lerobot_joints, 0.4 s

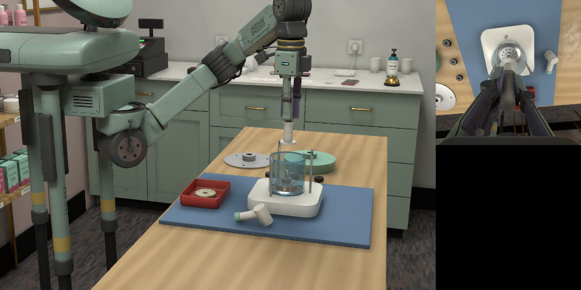R joints -45 122 65 82 59 115 136, 681 -41 249, 1 1 -100, -12 -99 -1, 13. Torso joints 602. Base. Camera 879 -1408 564, -25 93 -28, 96 26 0
{"j1.pos": -45.2, "j2.pos": 122.4, "j3.pos": 65.3, "j4.pos": 82.0, "j5.pos": 58.5, "j6.pos": 115.2, "j7.pos": 136.0, "grip.pos": 11, "t1.pos": 601.7, "forward.pos": 0.0, "left.pos": 0.0, "turn_left.pos": 0.0}

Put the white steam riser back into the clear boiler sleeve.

{"j1.pos": -46.2, "j2.pos": 120.2, "j3.pos": 66.1, "j4.pos": 86.1, "j5.pos": 59.5, "j6.pos": 112.8, "j7.pos": 134.1, "grip.pos": 6, "t1.pos": 601.7, "forward.pos": 0.0, "left.pos": 0.0, "turn_left.pos": 0.0}
